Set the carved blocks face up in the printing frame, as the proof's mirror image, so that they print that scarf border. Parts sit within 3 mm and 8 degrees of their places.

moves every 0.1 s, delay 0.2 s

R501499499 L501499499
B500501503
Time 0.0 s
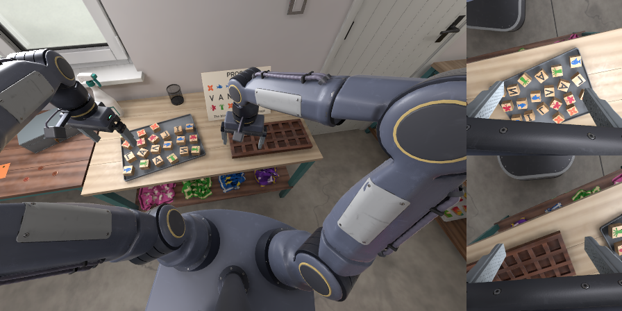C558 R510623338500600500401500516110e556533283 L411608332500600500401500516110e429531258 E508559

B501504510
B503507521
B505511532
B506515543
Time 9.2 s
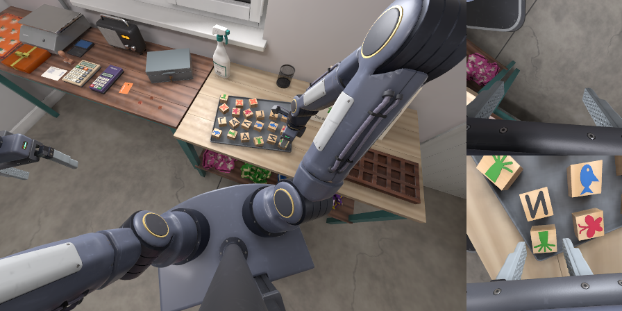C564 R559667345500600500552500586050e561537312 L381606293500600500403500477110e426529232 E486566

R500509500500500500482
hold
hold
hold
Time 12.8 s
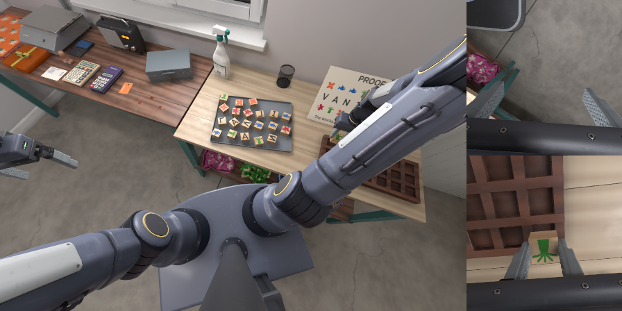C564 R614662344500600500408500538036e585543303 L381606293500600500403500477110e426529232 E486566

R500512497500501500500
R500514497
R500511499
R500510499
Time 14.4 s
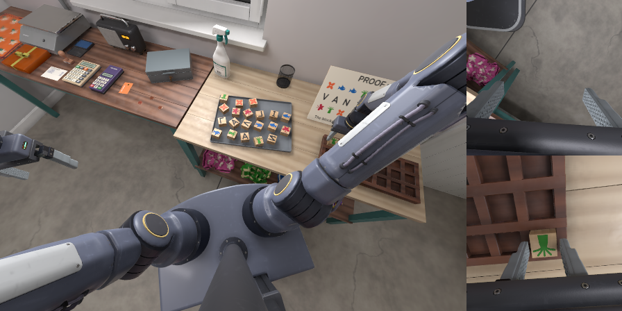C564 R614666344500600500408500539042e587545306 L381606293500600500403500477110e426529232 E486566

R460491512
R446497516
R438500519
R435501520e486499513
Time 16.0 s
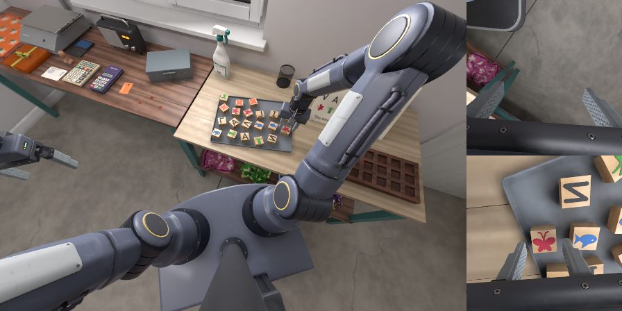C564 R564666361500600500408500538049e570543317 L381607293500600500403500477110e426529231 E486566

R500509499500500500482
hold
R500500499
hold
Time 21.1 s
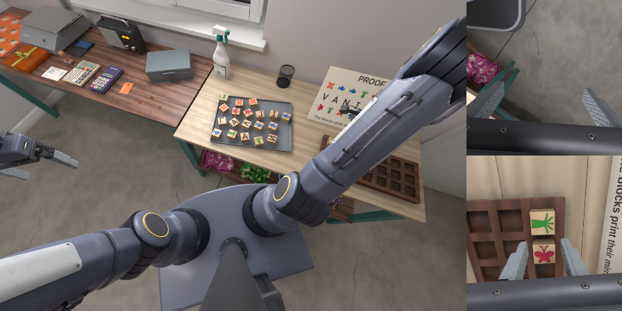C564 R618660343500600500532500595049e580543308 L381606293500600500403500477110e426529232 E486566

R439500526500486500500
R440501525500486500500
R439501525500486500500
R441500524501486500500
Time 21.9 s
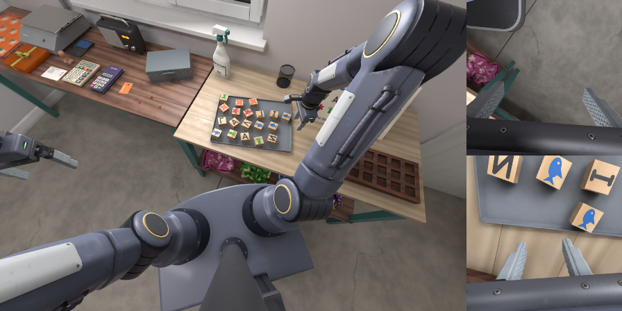C564 R571660364500600500494500600049e565540315 L381606293500600500403500477110e426529231 E486566

R441500524500486500500
R441500524500486501500
R441501525500486501500
R449504521501487501500
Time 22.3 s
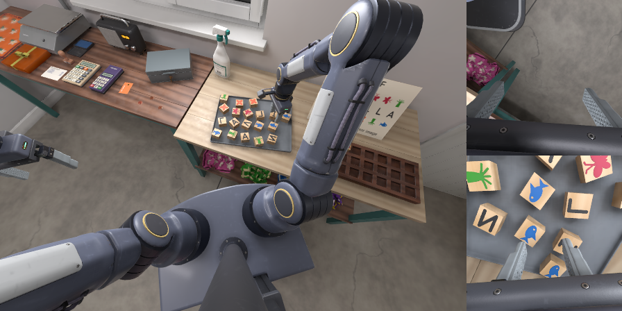C564 R544661376501600499472501596049e551545326 L381606293500600500403500477110e427529231 E486566

R458507517501489500500
R472510511501493500500e487514514
R481511508500495500500
R493508504
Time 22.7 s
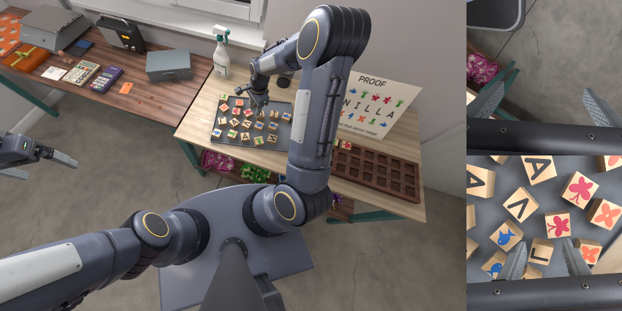C564 R526663384500600500457500590049e544549331 L381606293500600500403500477110e427529231 E486566

R498503501
hold
hold
hold
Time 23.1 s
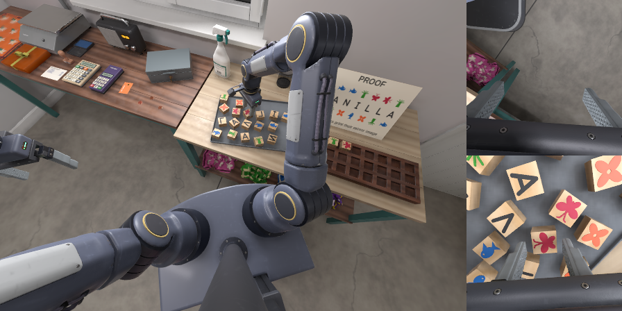C564 R521666387500600500453501588049e541553334 L381606293500600500403500477110e427529231 E486566

hold
R501499499
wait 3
R501510500
R501520501
R501519501
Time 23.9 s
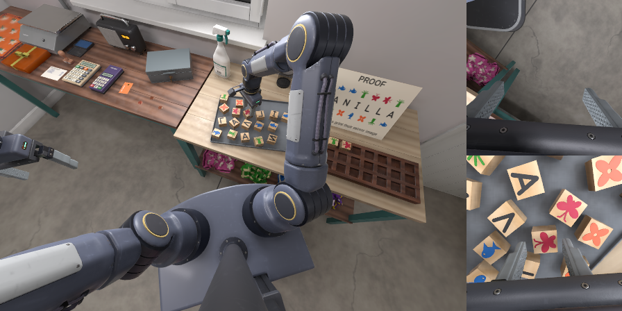C564 R521666387500600500453500588049e541553335 L381606293500600500403500477110e427529231 E486566

R501510500500500501482
hold
hold
hold
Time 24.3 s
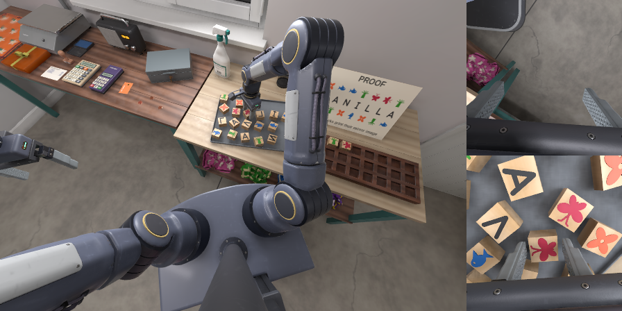C564 R521673387500600500453500588049e541556337 L381606293500600500403500477110e427529231 E486566

hold
hold
R500497499
R500489499501500500493
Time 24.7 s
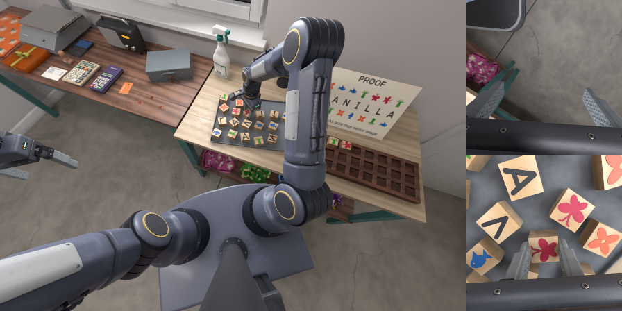C564 R521673387499600500453500588036e541556337 L381606293500600500403500477110e427529231 E486566

R501479499
R502472499500500500504
R505470498500499500500
R515476493500493500500
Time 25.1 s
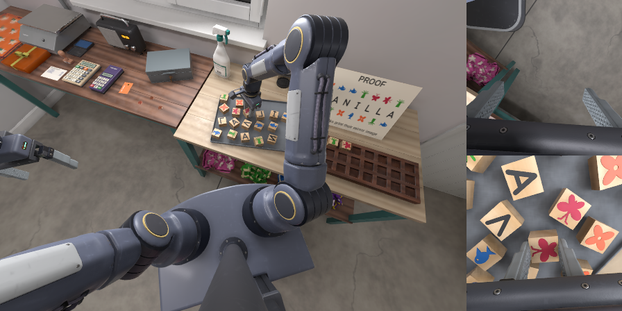C564 R522667387500600501453499588036e542552334 L381606293500600500403500477110e427529231 E486566

R527484487500485500500
R542492482500476500500
R551497479500470500500
R559500475499467500500
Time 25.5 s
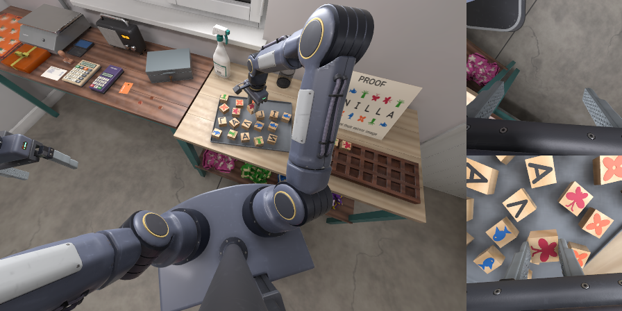C564 R529659383499600501441499581036e551546328 L381606293500600500403500477110e427529231 E486566

R562500473499467499500
R564499472500466499500
R564499472500466500500
R564500472500466500500
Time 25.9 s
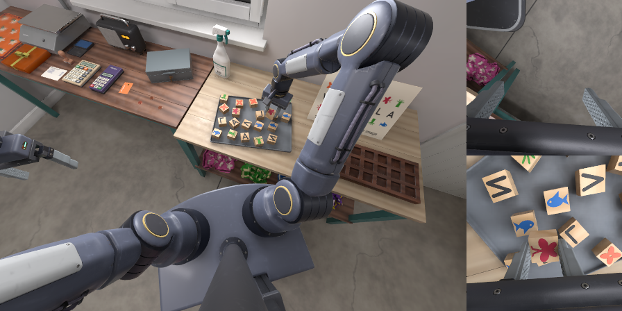C564 R549659374500600500414500552036e563544321 L381606293500600500403500477110e426529231 E486566

R564500472500466500500
R563500473500466500500
R564499472500466500500
R564499472500466499500
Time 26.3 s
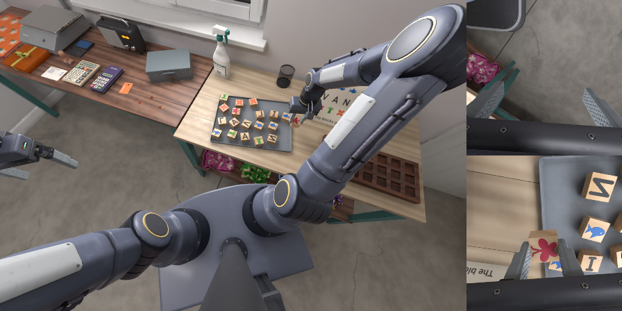C564 R575659363499600500400499507036e576542310 L381606293500600500403500477110e426529231 E486566

R564499472500465499500
R563500473500466500500
R563500472500466500500
R564500471500465500500
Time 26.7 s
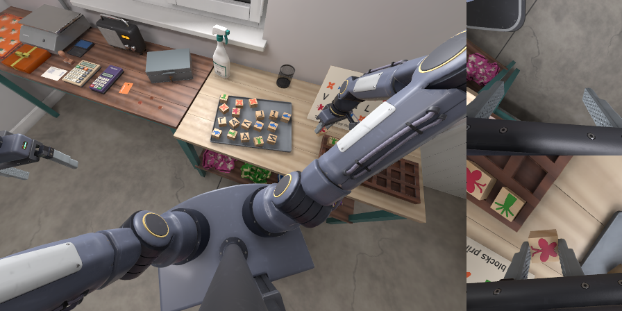C564 R601659351500600500408500460036e584542302 L381606293500600500403500477110e426529232 E486566

R562500472501465499500
R553502477501470499500
R542504482500475499500
R528507488500482500500
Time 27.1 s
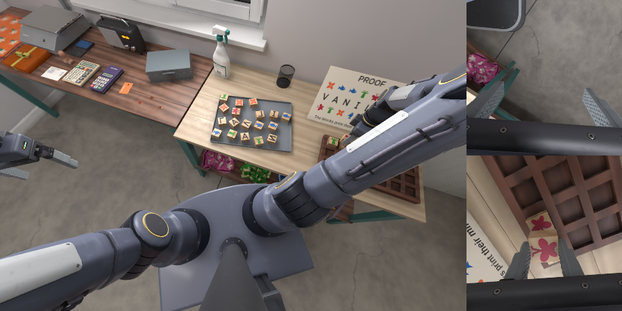C564 R626659340499600500437500422036e592545296 L381606293500600500403500477110e426529232 E486566

R517509491500489500500
R507506496
R502501499500498499500
R500499499
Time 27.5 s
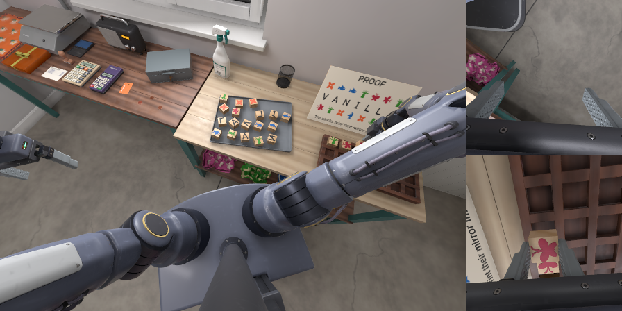C564 R639662334499600500461500408036e599550295 L381606293500600500403500477110e426529232 E486566

R499499499500500500500
R499500499
R499506500
R499511500
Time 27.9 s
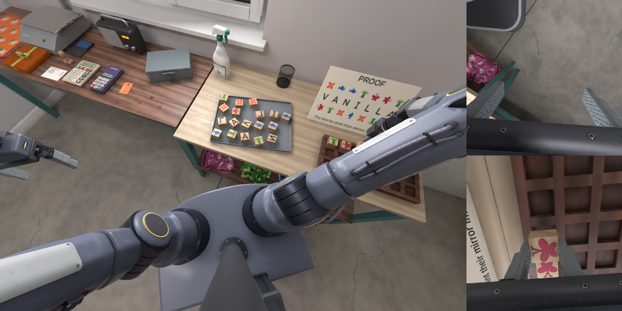C564 R640662333500600500462500408036e599550295 L381606293500600500403500477110e426529232 E486566

R499513500
R499511500
R499509499
R500508499
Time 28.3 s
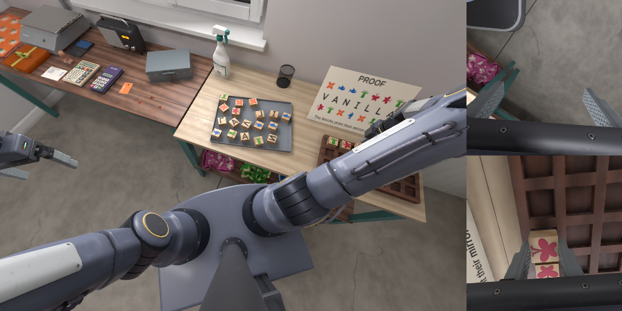C564 R639667334500600500461500408036e601552296 L381606293500600500403500477110e426529232 E486566

R500506499
R500504499500500500510
R500502499500500500506
hold
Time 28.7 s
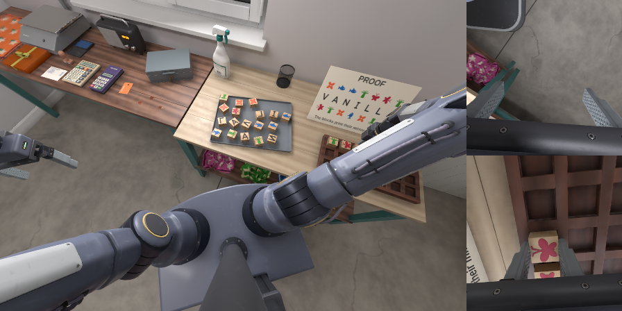C564 R639670334500600500461500408036e602554297 L381606293500600500403500477110e426529232 E486566

hold
R500498500
R499489500
R498480500
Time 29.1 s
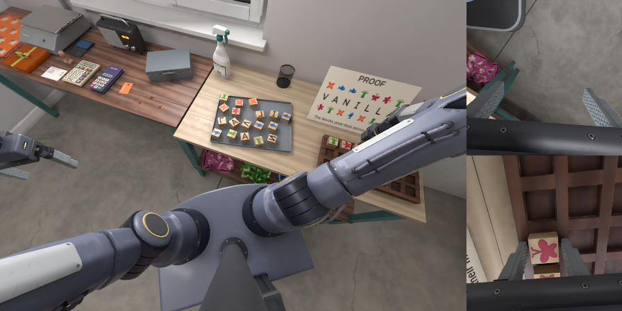C564 R640671334500600500461500408046e602554297 L381606293500600500403500477110e426529232 E486566

R494476500
R487477501500499500507
R473483502500496500500
R458490504500494500500
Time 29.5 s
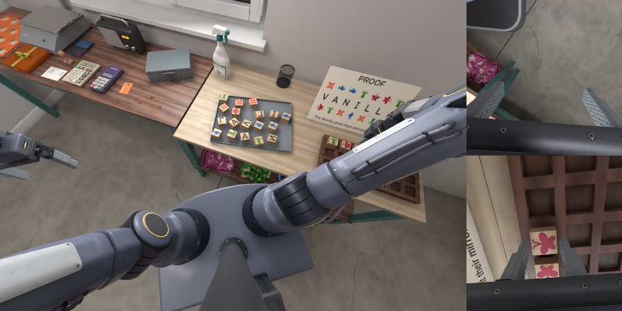C564 R638663334500600500461500408042e598549295 L381606293500600500403500477110e426529232 E486566

R444496506500492500500
R435498507500490500500
R431500507500489500500
R432500507500489500500
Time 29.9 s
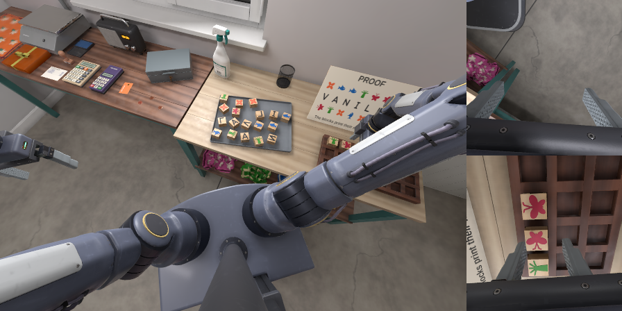C564 R620660336500600500470500405049e589542293 L381606293500600500403500477110e426529232 E486566

R432501506500490501500
R432501506500490501500e491496504
R431501507500490501500
R431500508500489500500
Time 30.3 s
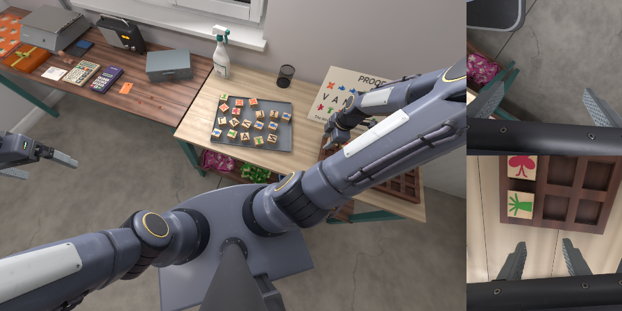C564 R596660339500600500483500401049e584539294 L381606293500600500403500477110e426529232 E486566

R431501507500489500500
R431501507500489501500
R432501506500490501500
R434501507500490501500
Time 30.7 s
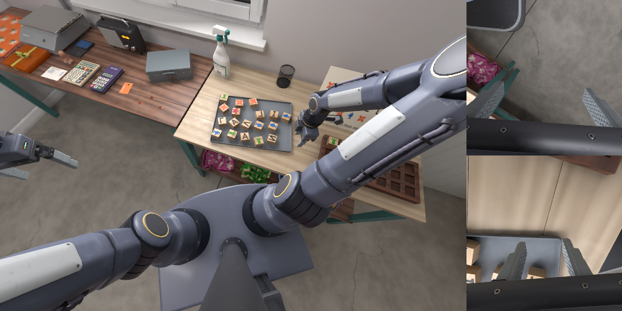C564 R568661343501600500498500400049e581539299 L381606293500600500403500477110e426529232 E486566

R441504505500491500500
R452507505500492500500
R467510503500494501500
R478511502500496501500
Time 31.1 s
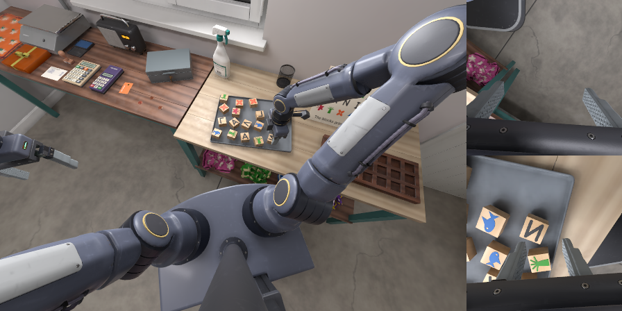C564 R539662346501600500514500401049e573543314 L381606293500600500403500477110e427529231 E486566

R490508500
hold
hold
hold
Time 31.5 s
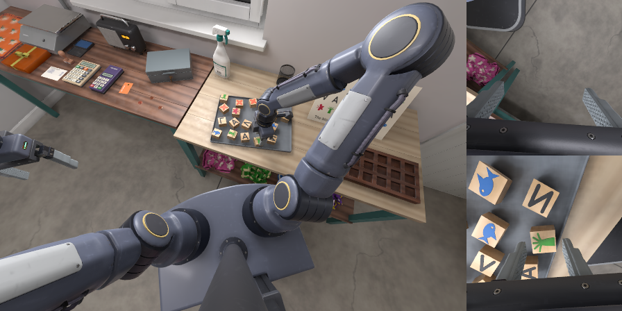C564 R531666348500600499519499402049e570545320 L381606293500600500403500477110e427529231 E486566

R500510499
R500520499
R501519499
R501510500501500500482
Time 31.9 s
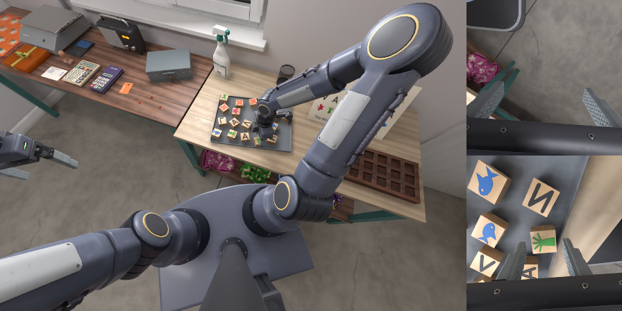C564 R531667348500600500519500402049e570546321 L381606293500600500403500477110e426529232 E486566

hold
hold
hold
hold
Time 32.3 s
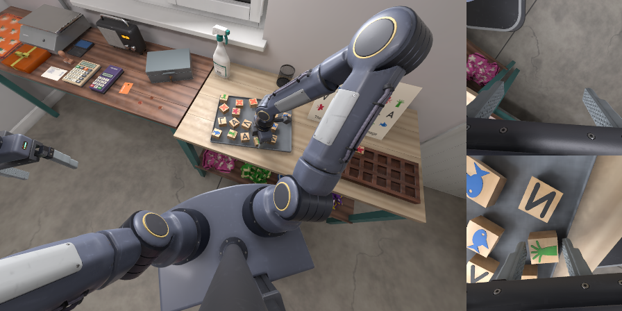C564 R531673348500600500519500402049e568548325 L381606293500600500403500477110e427529231 E486566

hold
R500498499
R500489499500500500493
R501479499
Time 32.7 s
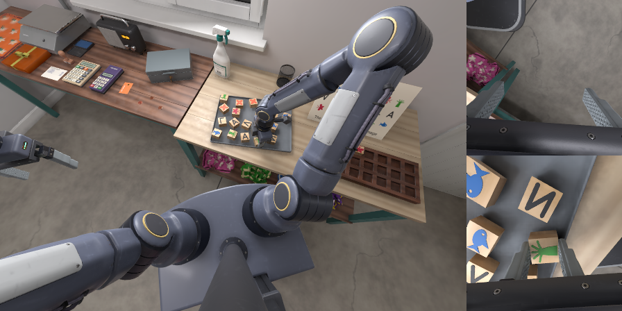C564 R531673348500600500519500402036e568548325 L381606293500600500403500477110e427529231 E486566

R502472499
R505471498
R515476497500502500500
R527485496500504500500
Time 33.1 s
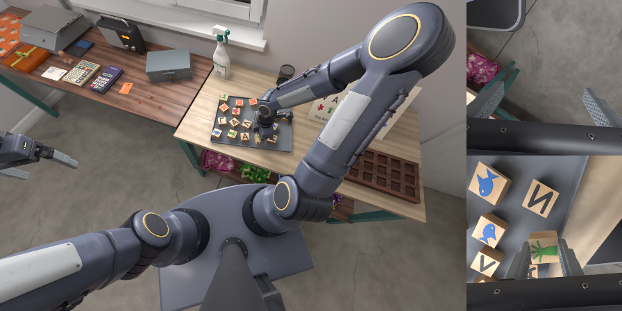C564 R532663347500600500519500402036e571543317 L381606293500600500403500477110e426529231 E486566

R541493494500506500500
R552497492500508500500
R560499491500509500500
R564500490500509500500
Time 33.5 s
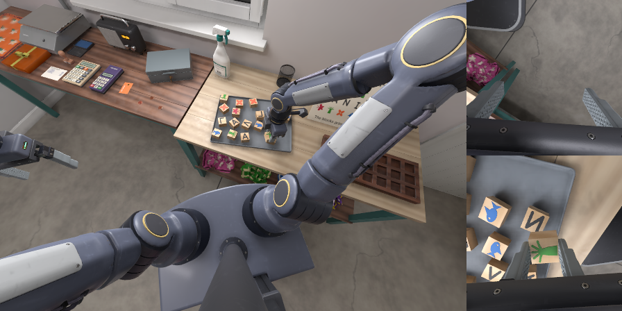C564 R547659345500600500511500401036e576539305 L381606293500600500403500477110e426529232 E486566

R565500490500508500500
R564499491500508499500
R564499491500508499500
R565499491500509499500
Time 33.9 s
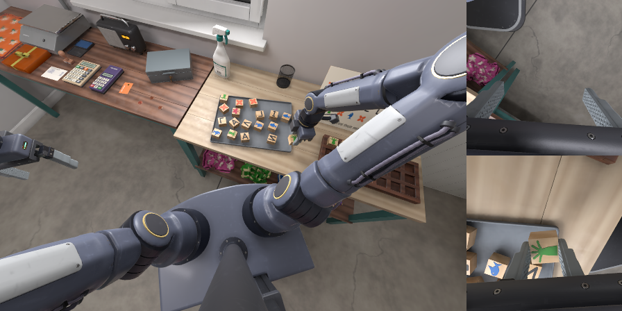C564 R570659341499600500500500400036e579537297 L381606293500600500403500477110e426529232 E486566

R565500490500509500500
R565500490500509500500
R564500491500508500500e516508497
R565499490500508499500e519511498
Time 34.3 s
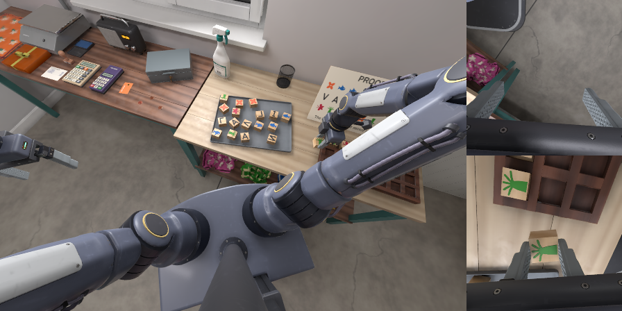C564 R596659337499600500487500401036e582537292 L381606293500600500403500477110e426529232 E486566

R565500490500509499500
R563500491500509499500
R563500491500509500500
R564500491500508500500
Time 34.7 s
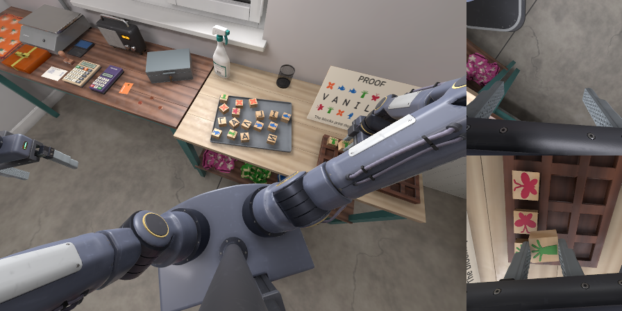C564 R622659333500600500475500403036e590541291 L381606293500600500403500477110e426529232 E486566

R554502492500507500500
R543504493500506499500
R528507495500505499500
R517508497
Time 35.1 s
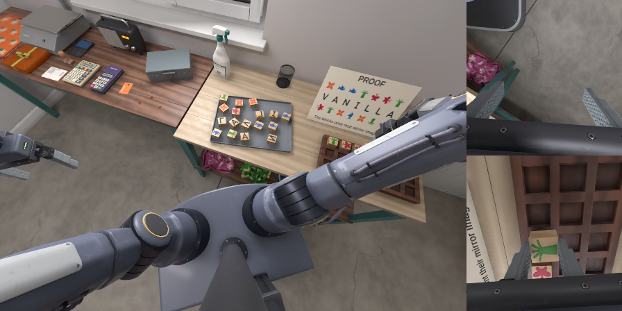C564 R648660329499600500464500407036e600551293 L381606293500600500403500477110e426529232 E486566

R508506499
hold
hold
hold
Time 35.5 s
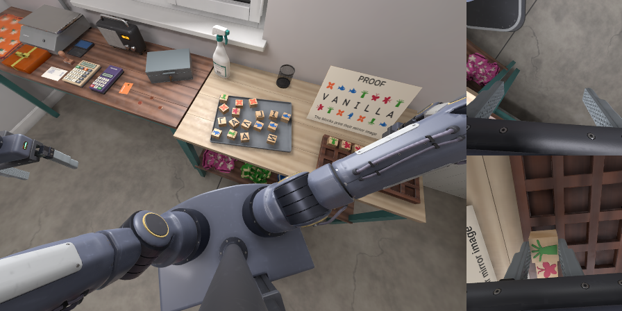C564 R652663328500600500462500408036e603554293 L381606293500600500403500477110e426529232 E486566

hold
hold
R498498500
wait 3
R500505499
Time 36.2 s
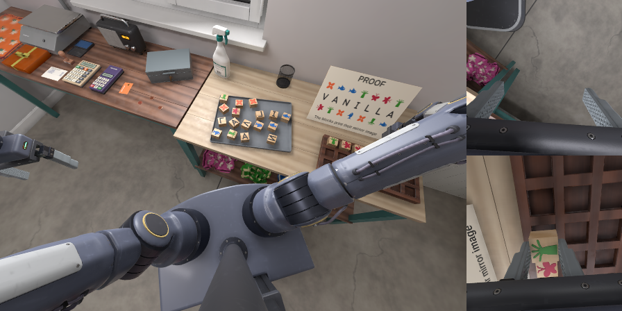C564 R652663328500600500462500408036e603554293 L381606293500600500403500477110e426529232 E486566

R500511499500501500500
R500512499
R500509499
R500508499
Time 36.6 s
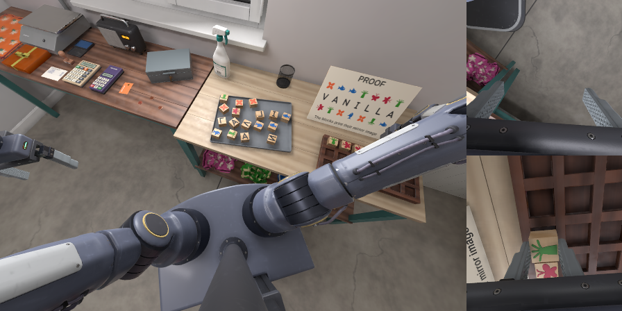C564 R652666328499600500461499408036e604556294 L381606293500600500403500477110e426529232 E486566

R499509499
R499507500
R499504500501500500510
R500501500501500500506
